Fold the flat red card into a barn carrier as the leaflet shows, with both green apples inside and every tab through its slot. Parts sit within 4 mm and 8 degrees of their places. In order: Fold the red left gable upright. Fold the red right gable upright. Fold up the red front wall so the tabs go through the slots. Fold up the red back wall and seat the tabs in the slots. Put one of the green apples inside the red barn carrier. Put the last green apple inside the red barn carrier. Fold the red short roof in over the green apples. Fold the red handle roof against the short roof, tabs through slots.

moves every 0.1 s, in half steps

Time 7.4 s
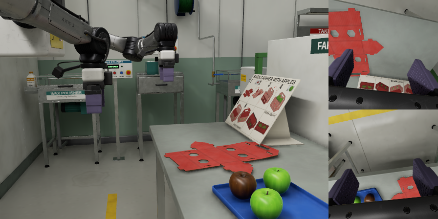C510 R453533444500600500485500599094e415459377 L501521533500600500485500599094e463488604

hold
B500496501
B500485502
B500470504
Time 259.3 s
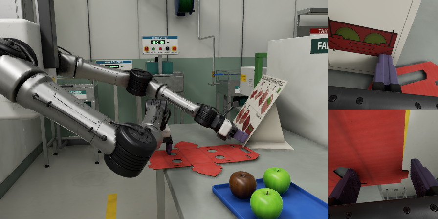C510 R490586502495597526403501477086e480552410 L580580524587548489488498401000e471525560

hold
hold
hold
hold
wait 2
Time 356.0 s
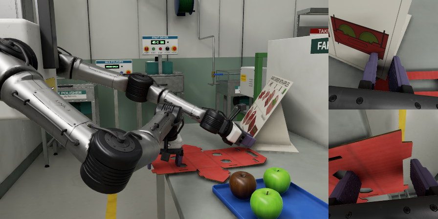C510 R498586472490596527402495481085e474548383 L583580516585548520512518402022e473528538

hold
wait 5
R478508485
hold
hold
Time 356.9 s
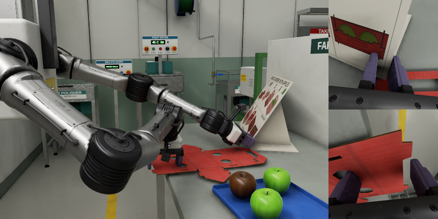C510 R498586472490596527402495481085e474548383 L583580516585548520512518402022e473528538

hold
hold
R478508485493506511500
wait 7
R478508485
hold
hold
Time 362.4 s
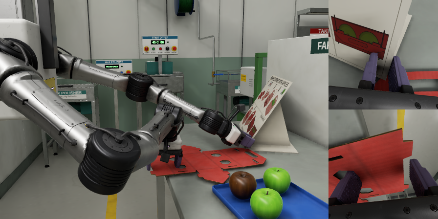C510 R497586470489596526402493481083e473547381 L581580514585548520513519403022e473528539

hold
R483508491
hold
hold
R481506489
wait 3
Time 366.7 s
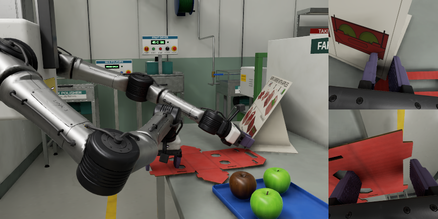C510 R496586469489596526402494480084e473548381 L581580514586548520512519403022e473528539

hold
hold
R480506488
hold
L512502521
R479508489
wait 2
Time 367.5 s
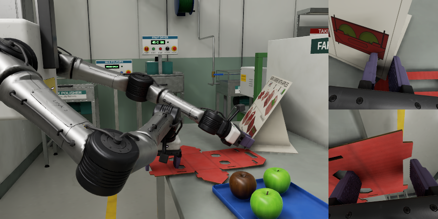C510 R496586469489596526402494480084e472548380 L581580513586548520512519403022e473528539

hold
R479506486
hold
hold
R479508489
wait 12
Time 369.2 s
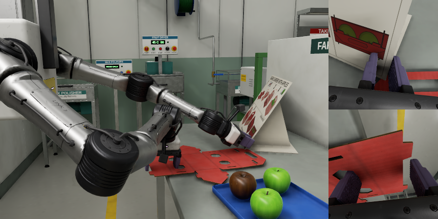C510 R496586469489596527402494480085e472548380 L581580513586548520512519403022e473528539

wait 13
R477506487
hold
hold
hold
hold
hold
R477508487
hold
hold
hold
hold
hold
R476506486
hold
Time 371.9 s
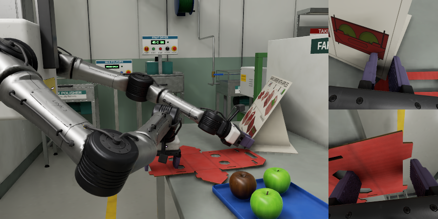C510 R496586469489596527402495480085e472548380 L581580513586548520512519402022e473528539

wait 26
R477508487
hold
hold
hold
hold
hold
hold
hold
hold
hold
hold
hold
hold
hold
R476508486
hold
hold
hold
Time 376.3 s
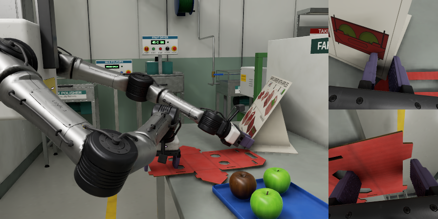C510 R495586469490596527402495480085e472548379 L581580513586548520512519402022e473528539

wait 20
L515502529
R474508487 L514502527
L512502529
R473508488
hold
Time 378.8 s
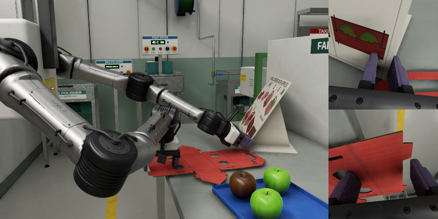C510 R495586468490596527402495480085e472548379 L580580513586548520512519402022e473528540

R473508488 L512502529
hold
R474508487 Le500498490
R474506487 L514502530
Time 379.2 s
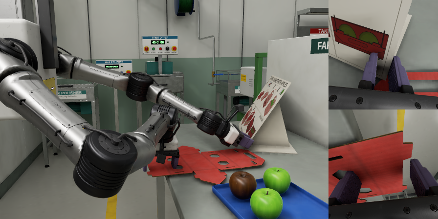C510 R494586468490596527402495480085e472548379 L580580513586548520512519402022e474527540

hold
R473508488 L514502530
R474508487
L515502529
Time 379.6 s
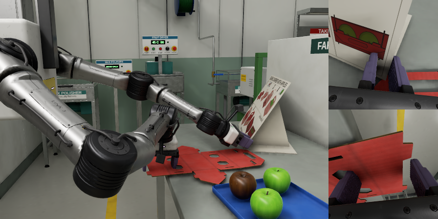C510 R494586468490596527402495480085e471548379 L579580512586548519512519402022e474527541

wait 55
R476508489
hold
hold
hold
hold
hold
hold
R474508487
hold
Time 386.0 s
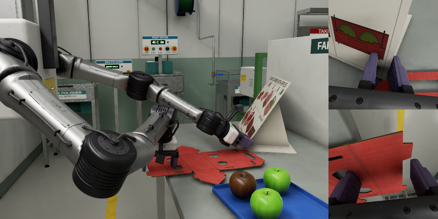C510 R494586468490596527402495480085e471548379 L579580512586548519512519402022e474527541

hold
hold
hold
hold
hold
hold
hold
R474508487
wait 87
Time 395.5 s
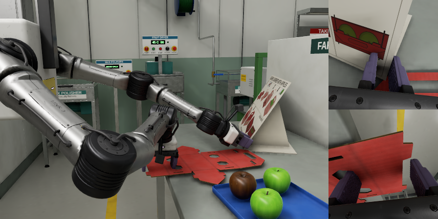C510 R494586468490596526402495481085e471548378 L579580512585548519512519402022e474526541

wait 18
R474508487
hold
hold
hold
hold
hold
hold
hold
hold
hold
R473508488
hold
hold
hold
R473508485
hold
hold
hold
hold
hold
hold
hold
hold
hold
hold
hold
hold
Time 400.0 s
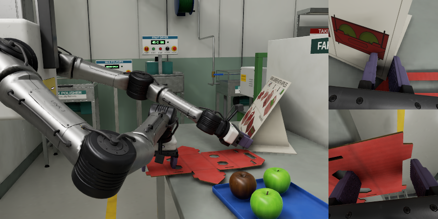C510 R494586468490596526402495480086e471548378 L579580512585548519512519402022e474526541

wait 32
R476510489
hold
hold
hold
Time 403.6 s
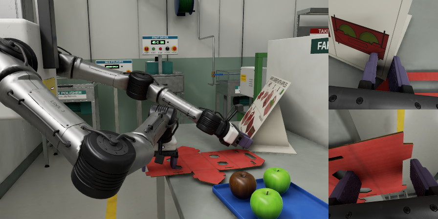C510 R494586468490596527402495481085e471548378 L579580512586548519512519402022e474526541

R474508487
hold
hold
hold
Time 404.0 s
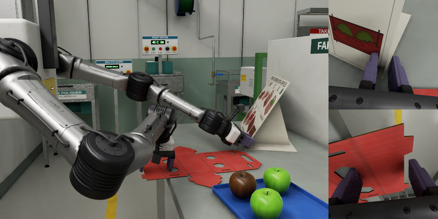C510 R491586467488596525402493482080e471548377 L582580516586547521513519403021e474527539

hold
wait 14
L495504497
hold
hold
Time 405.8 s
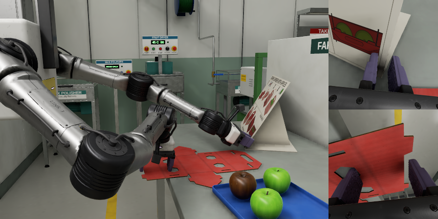C510 R491586467488596525402492482080e471548377 L581580516586547521513519403021e474527539

hold
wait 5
R495504497 L489496496
R495498497 L478490495
R499486498498502504510 L465484492
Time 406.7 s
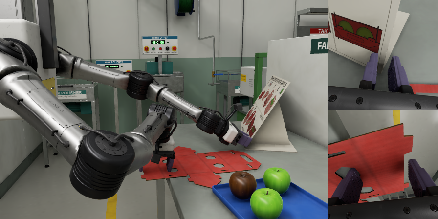C510 R491586466487596525402491482080e471548377 L579579515586547521513519403021e474526543

R503472500 L457478491
R506456501 L452466494496494501500
R504448499 L448458502491486505500
R503444500502498496493 L448452508486480508500
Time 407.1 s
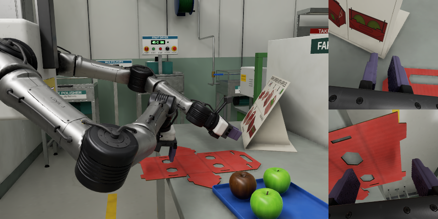C510 R492576466487596525402491483090e473544377 L567571514583550524519515403021e473520555

R506446501501494492460 L450448514482474509500e498462540
R513446500503486485460 L452454517477470510500
R518450501505482478460e513466490 L458462515480470510500
R512472499505488483500e514452482 L473480508488480507500
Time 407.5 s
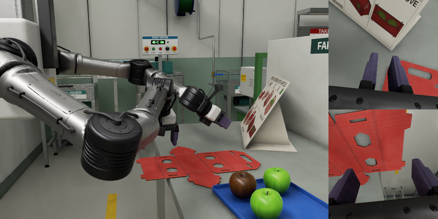C510 R494565466496596527404504473090e476538376 L558562518574559532538504407021e473514562

R504490499e516442482 L490492500495492504500
Re517436486
R500500500500500500460e517434489
R500500500500500500463e515434490
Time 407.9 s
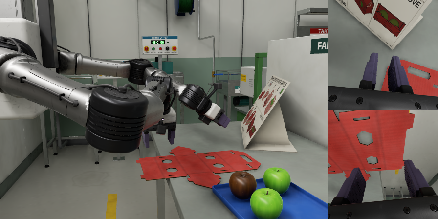C510 R494565466497596527404505473063e479525374 L557562518573560533539503408021e473513563

Re515436496 L498502501
Re514436502
Re512436503
Re511434504
